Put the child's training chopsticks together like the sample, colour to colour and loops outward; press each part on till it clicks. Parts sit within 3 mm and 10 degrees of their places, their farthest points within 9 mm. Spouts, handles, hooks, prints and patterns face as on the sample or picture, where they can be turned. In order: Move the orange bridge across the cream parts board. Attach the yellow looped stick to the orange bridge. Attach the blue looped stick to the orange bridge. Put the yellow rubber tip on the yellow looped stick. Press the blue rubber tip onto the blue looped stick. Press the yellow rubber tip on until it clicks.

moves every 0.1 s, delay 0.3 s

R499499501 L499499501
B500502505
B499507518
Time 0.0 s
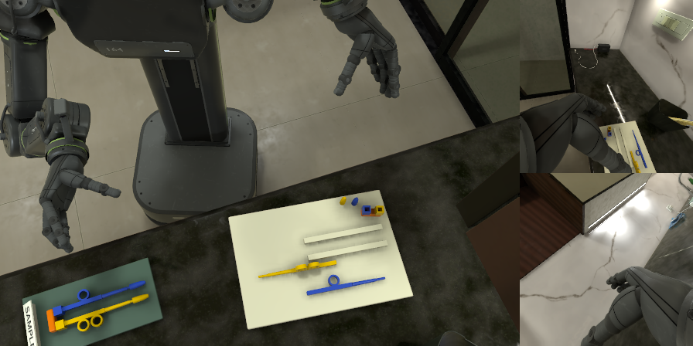C566 R439656301579493439439492421081t513490603i518589604m503590605r489590602l476588586e374717369 L541637344492565424411462477081t513510603i518411604m503411605r489410602l476412586e546608443

B497513535
B495519551
B494523562
B494526569
B494526569
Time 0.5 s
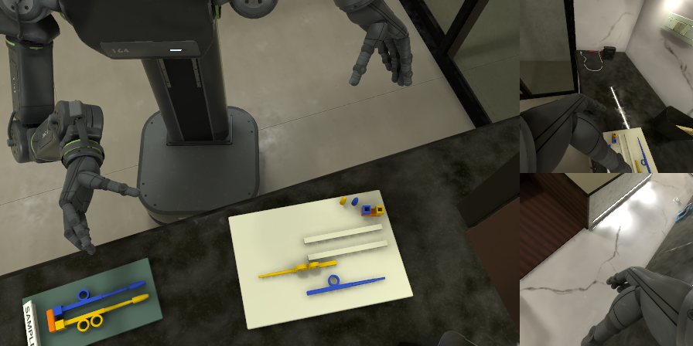C566 R450656302583493445444492417081t513490603i518589604m503590605r489590602l476588586e379717366 L549637351497565424412462471081t513510603i518411604m503411605r489410602l476412586e548608448

B494524564
B495520554
B497515541
B499509523
hold
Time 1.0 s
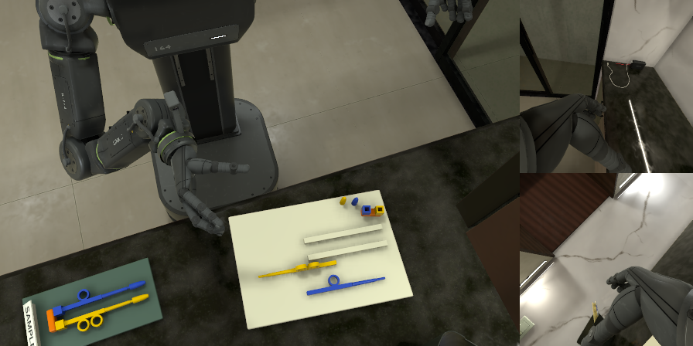C566 R494656311594493465465492407081t513490603i518589604m503590605r489590602l476588586e408717357 L578637382514565425422461452081t513510603i518411604m503411605r489410602l476412586e553608475

hold
hold
hold
hold
hold
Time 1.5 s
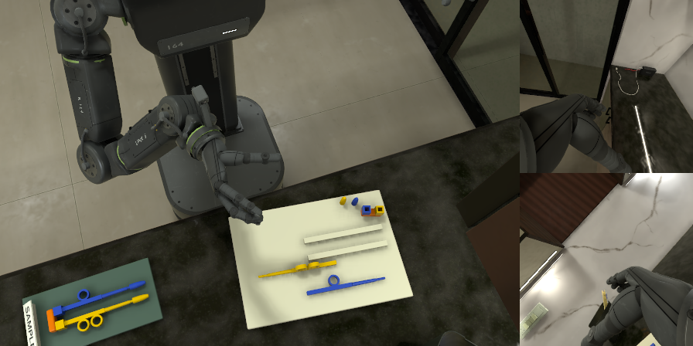C566 R503656314595493471470492405081t513490603i518589604m503590605r489590602l476588586e418717355 L583637390519565426424462447081t513510603i518411604m503411605r489410602l476412586e554608484

hold
hold
hold
hold
hold
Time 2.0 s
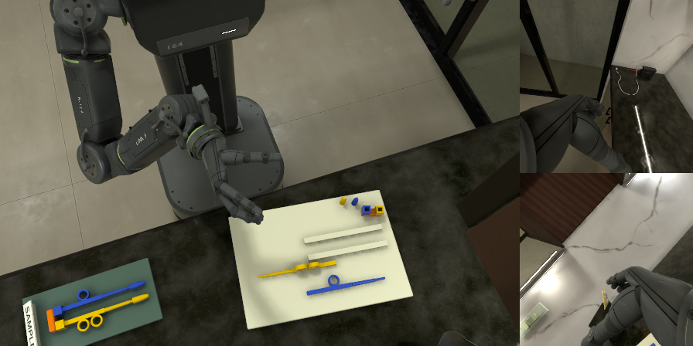C566 R503656314595493471470492405081t513490603i518589604m503590605r489590602l476588586e419717355 L584637390518565426424461447081t513510603i518411604m503411605r489410602l476412586e554608484

Lm500501500
Li498500500m500513500r500507501l500501501
Li497500500m500540488r500532497l501517506
Li496500500m501547471r501553476l505544499
Li497500500m502537460r502547460l506553476
Li498500500m502516468r501525458l504537460
Lr501505475l501513466
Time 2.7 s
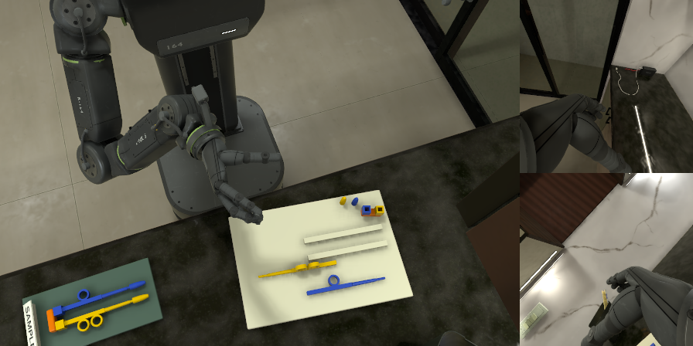C566 R503656314595493471470492405081t513490603i518589604m503590605r489590602l476588586e419717355 L584637390518565426424461447079t513510603i516411604m503426604r489420603l477416588e554608484

Lr500500493l500499485
Lr501500498l500499496
L499500501499500501500r500500498
L502501501497498504500r500500498l500500498
L508504502492494510500r500500498
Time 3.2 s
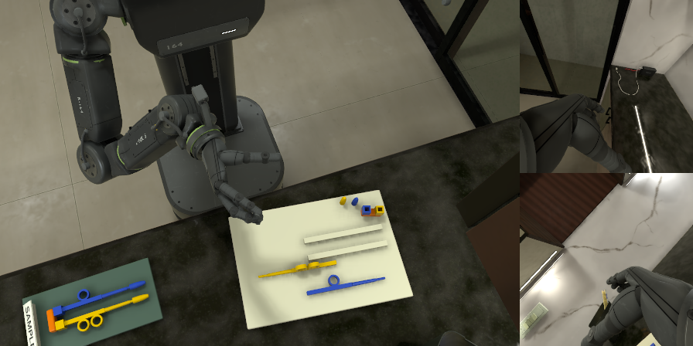C566 R503656314595493471470492405081t513490603i518589604m503590605r489590602l476588586e419717355 L584637390518565426424461447061t513511603i513411604m505463563r491466558l482467552e554608484

L515510503486489519500e519521505
L522517502481484528500e529533506
L527527499477479538500l501500500e539546504
L529537493475475548500e544555499
L528548483475472556500e550565491
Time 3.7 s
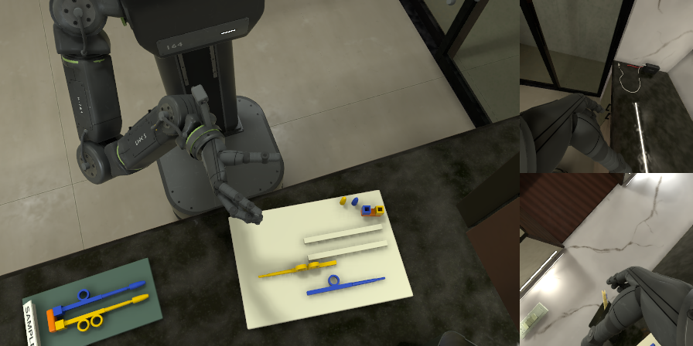C566 R503656314595493471470492405081t513490603i518589604m503590605r489590602l476588586e419717355 L586638391517561423431452447061t513511603i513411604m505463563r492466556l482467550e556611485

L522558471479470564500e553570479
L511566456485470569500e554572464
L496571441494472571500e552568447
L479572428504475570500e548562431
L462569420515478567500e541553417
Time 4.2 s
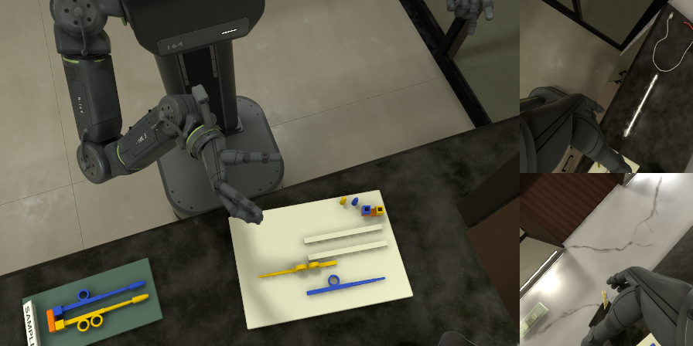C566 R503656314595493471470492405081t513490603i518589604m503590605r489590602l476588586e419717355 L596650388511544411484412455061t513511603i513411604m505463563r492466556l482467550e573632485

Re500500500 L447562416524481560500e532539406
Re500499500 L437553418532484551500e521524400
Re500499500 L432542424537485540500e510505398
Re499500500 L434533433541486529500e500489401
L440524443541485518500e491478409
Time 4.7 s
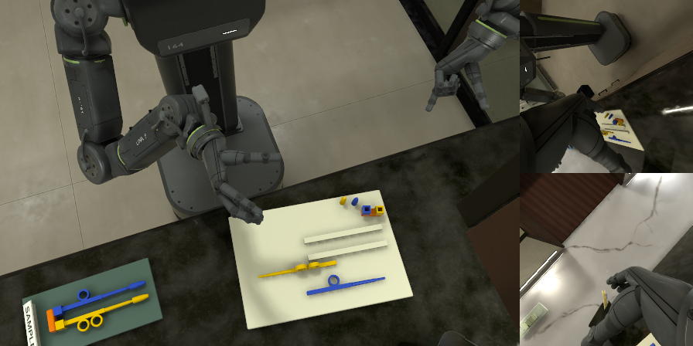C566 R503656314595493471470492405081t513490603i518589604m503590605r489590602l476588586e419717355 L590680360500552414580449469061t513511603i513411604m505463563r492466556l482467550e591656459

Re501500500 L451516453539484509500e484469418
L462509462534484502500e479466430
L473503470529483497500e477465443
L483498476523484494500e477466455
L490496482517486493500e479470465
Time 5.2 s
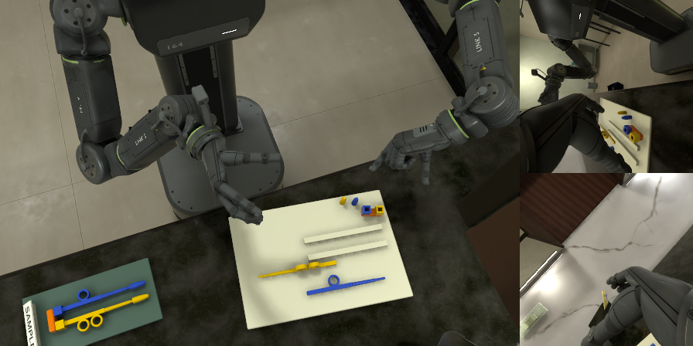C566 R503656314595493471470492405081t513490603i518589604m503590605r489590602l476588586e418717355 L567694336485582445596500473061t513511603i513411604m505463563r492466556l482467550e592653422

L494495488512490494500
L497496493507494496500
hold
hold
hold
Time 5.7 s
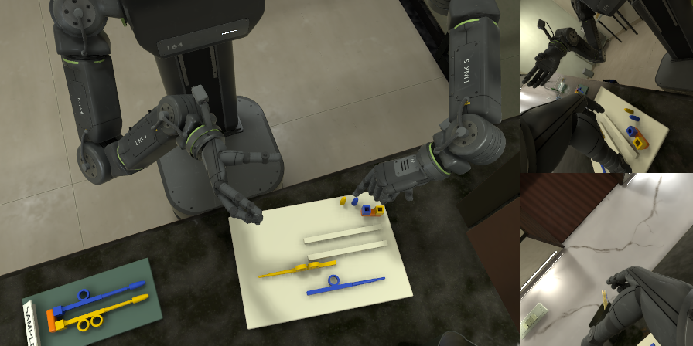C566 R503656314595493471470492405081t513490603i518589604m503590605r489590602l476588586e419717355 L559695325497597476600502496061t513511603i513411604m505463563r492466556l482467550e584641405

hold
hold
L498499501
L497499502
hold
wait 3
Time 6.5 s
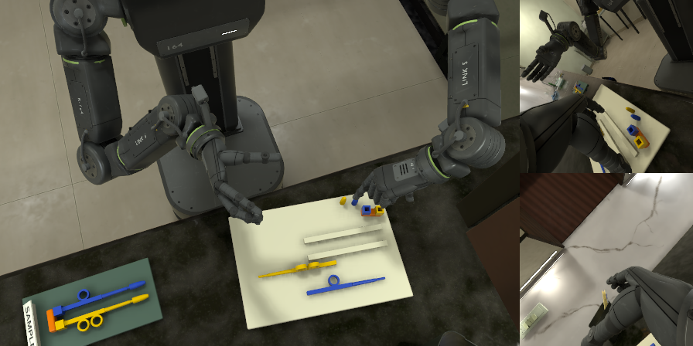C566 R503656314595493471470492405081t513490603i518589604m503590605r489590602l476588586e419717355 L559695325499598479600500498061t513511603i513411604m505463563r492466556l482467550e583640403

L499507501t500495501i500505501
L499516501t500490501i500510501
L499525501t500489501i500511501
L499529501t500490501i500506501
L499527501500499499500t500489501i500511501m500500499r500500499l500500499
L499522501t500498500i500502500m500501500r500499500l500501500
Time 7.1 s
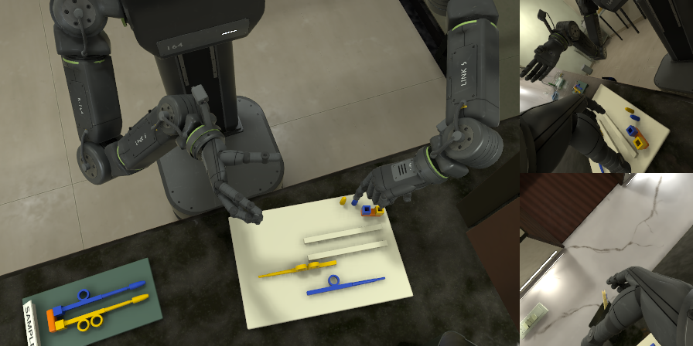C566 R503656314595493471470492405081t513490603i518589604m503590605r489590602l476588586e419717355 L559697325499598479600500498054t513506604i513416605m505463563r492466556l482467550e583640403

L499514501t500498499i500502499r500499500
Lt500498500i500502500
Lt501480498i501520498m500500498r500500498l500499498
Lt500498500i500503500m500499500r500501500l500499500
Lt500504500i500496500
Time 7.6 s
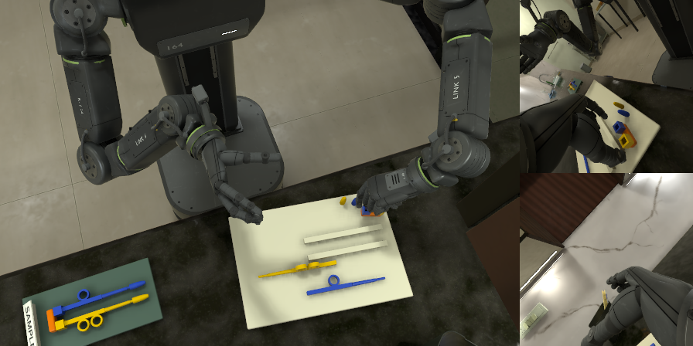C566 R503656314595493471470492405081t513490603i518589604m503590605r489590602l476588586e419717355 L559706325500598480600500499038t513495605i513426606m505464563r492466555l482468550e584644402

Li499489500r500500501l500500501
hold
L498500501
L498506500499500501500
L498512500
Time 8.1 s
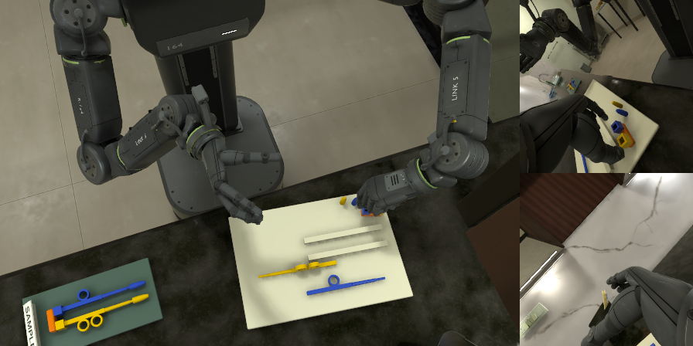C566 R503656314595493471470492405081t513490603i518589604m503590605r489590602l476588586e419717355 L559707325500598479600499499034t513492605i513429606m505463562r492467555l482467550e584645402

L498516500
L499516500
L499512501
L499507501
hold
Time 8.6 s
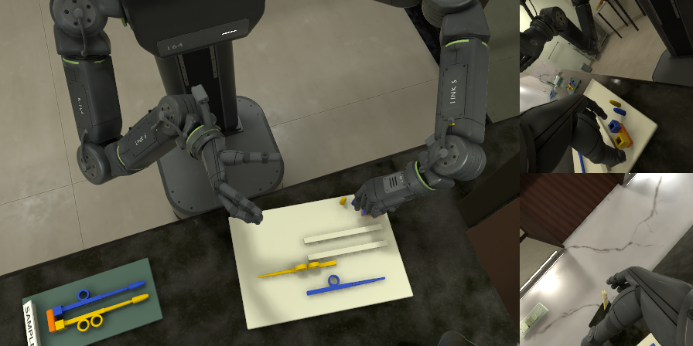C566 R503656314595493471470492405081t513490603i518589604m503590605r489590602l476588586e419717355 L558710325499598479600500499037t513495605i513428605m505463563r492466555l482467550e584646402

hold
hold
Lt500499499i500504500
Lt500497499i500506500
Lt500496500
Lt500495500i500505500
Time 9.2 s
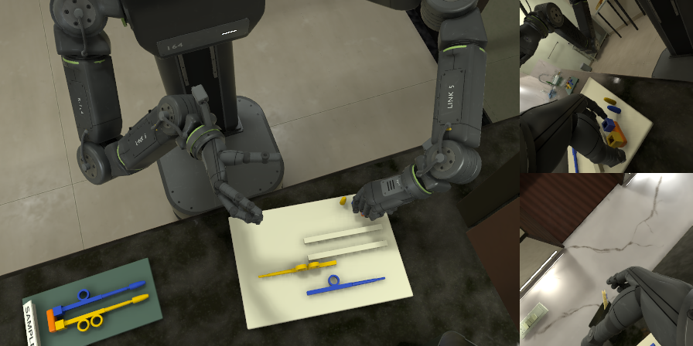C566 R503656314595493471470492405081t513490603i518589604m503590605r489590602l476588586e419717355 L558713325499598479600500499037t513495605i513427605m505463563r492466555l482467550e584648401

Lt500495500i500505500
Lt500496500i500505500
Lt500496500i500505500
Lt500498500i500502500
Lt500493499i501506499m500500499r500500499l500500499
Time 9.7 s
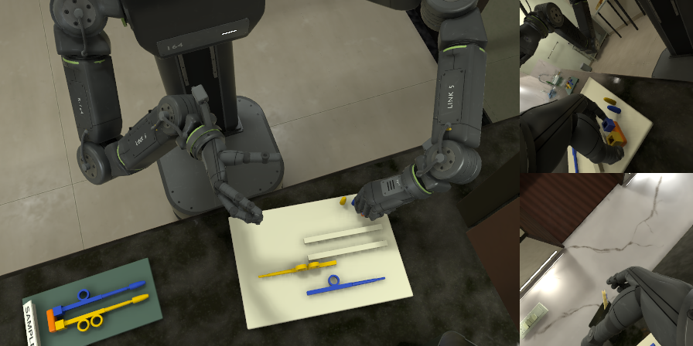C566 R503656314595493471470492405081t513490603i518589604m503590605r489590602l476588586e419717355 L558713325499598479600500499028t513489604i513435605m505463563r492466555l482467550e584648401

Lt500489499i501510498m500500497r500500497l501500498
Lt500488499i501511498
Lt500487498i501512498m500500497l501500498
Lt501487498m500500497r500500498l500500498
Lr500500498
Lm500500497r500500498l500500498
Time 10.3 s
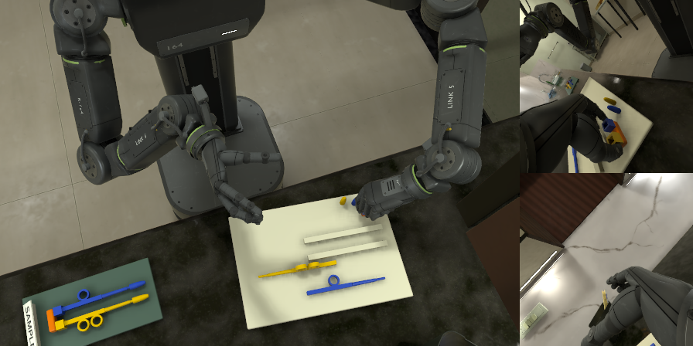C566 R503656314595493471470492405081t513490603i518589604m503590605r489590602l476588586e419717355 L558713325499598479600500499024t513487604i513438605m505463560r492466553l483467548e584648401

hold
Li502513497m500500498r500500498l500499498
L499497501m500500498r500500498
L498490500
L497483499499497502500i501512498m500500498r500499498l500499498
L492480494497489508500
L488482488495480515500
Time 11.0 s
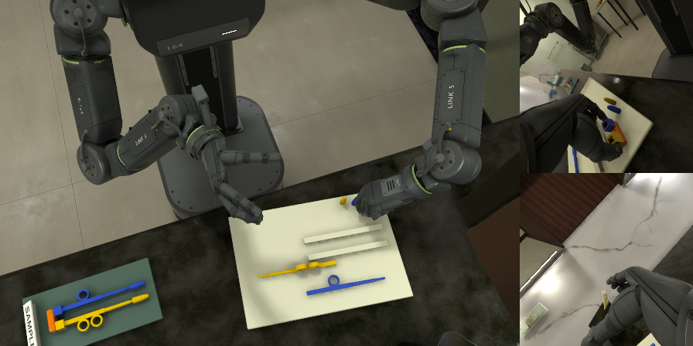C566 R503656314595493471470492405081t513490603i518589604m503590605r489590602l476588586e419717355 L558713325499598479600500499024t513487604i513438605m505463555r492466549l482466545e584648401

L483486483493472521500
L480489480492467525500m500499499r499499499e510513517
L478491479491464527500
L476492480491462527500
L475494482493459524500
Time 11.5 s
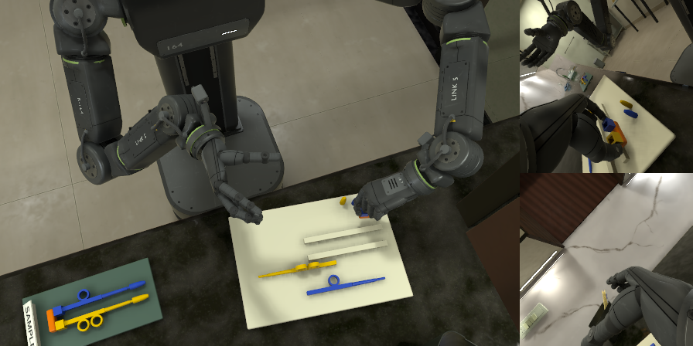C566 R503656314595493471470492405081t513490603i518589604m503590605r489590602l476588586e419717355 L555707321492596474598512515024t513487604i513437605m505463553r492465547l482465543e586648405

L472495485496457521500
L468496490500455516500
L465497495505454511500
L465499501511454505500e472440466
L468501506516455500500e462437458
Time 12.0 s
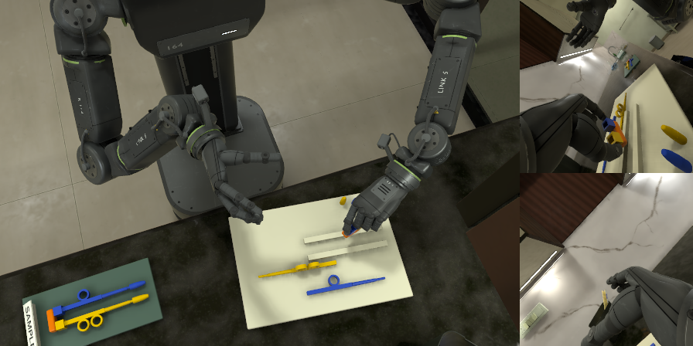C566 R503656314595493471470492405081t513490603i518589604m503590605r489590602l476588586e419717355 L546705313479588457570544556024t513487604i513437605m505462552r491465547l482465543e589653411

L472504511521456495500e455446455
L474507515525458492500e452460454
L473508517527461490500e454477454
L473509517528463490500e457493455
L473510516526468492500e459501458
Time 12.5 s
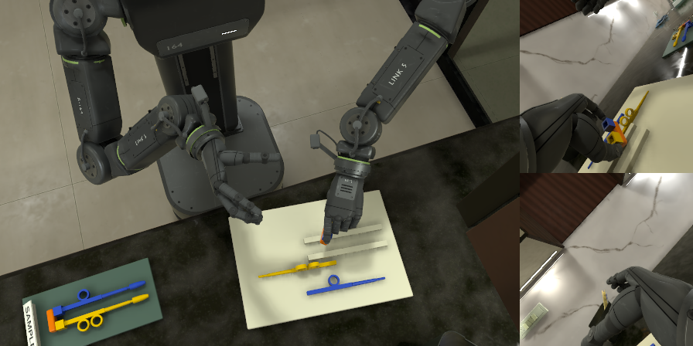C566 R503656314595493471470492405081t513490603i518589604m503590605r489590602l476588586e419717355 L533704312496592460521539589024t513487604i513437605m505462552r491465547l482465543e580634401

L476511514522472494500
L482515510515481496500
L488518507509488497500
L494516504
hold
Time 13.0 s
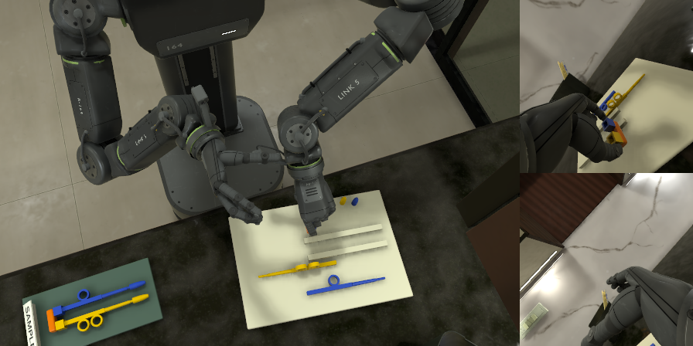C566 R503656314595493471470492405081t513490603i518589604m503590605r489590602l476588586e419717355 L525708318517598497477507597024t513487604i513437605m505462552r491465547l482465543e564630384

hold
hold
hold
hold
hold
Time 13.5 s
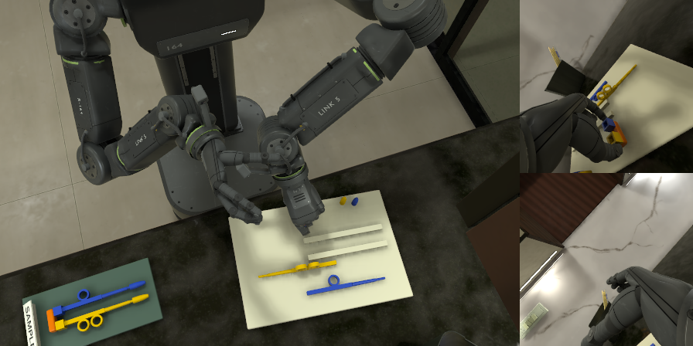C566 R503656314595493471470492405081t513490603i518589604m503590605r489590602l476588586e419717355 L522713320519598506467500594024t513487604i513437605m505462552r491465547l482465543e559632379

hold
L501500501
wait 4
Rm500499500
Ri498500500m500487500r500493501l500499501
Ri497500500m500460488r500468497l501483506
Ri496500500m501453471r501447476l505456499
Ri497500500m502463460r502454458l506447476 Lt502488498r500499500
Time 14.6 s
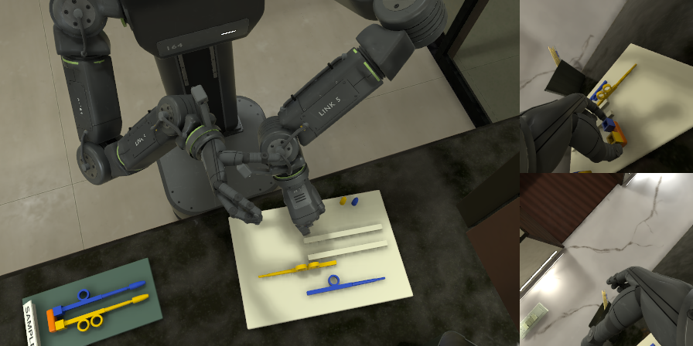C566 R503656314595493471470492405081t513490603i518589604m503589605r489590602l476588586e419717355 L523713320519598506467500594024t513487604i513437605m505462552r491465547l482465543e559632379

Ri498500500m502484468r502475461l504463460
Rr500496477l501487466
Rr500499493l500501485
Rr500500495l501501495
Rt500505501i500495501 Lt500494499i500506499
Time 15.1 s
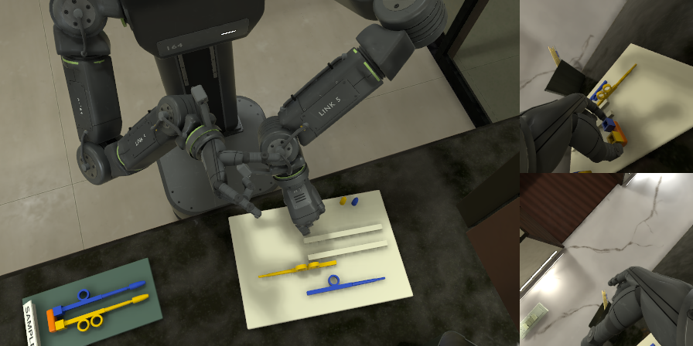C566 R503656314595493471470492405061t513490603i513589604m505537565r491534563l482531560e419717355 L523713320519598506467500594024t514487604i513437605m505462552r491464547l482465543e559632379

Rt500511501i500489501l500500498 Lt499500500i500501500
Rt500512501i500489501l500500499 Lt500501500i500499500
Rt500513500i500488500 Lt500501500i500498500
Rt500512500i500487500 Lt500502500i500498500
Rt500512500i500487500 Lt500503500i500497500
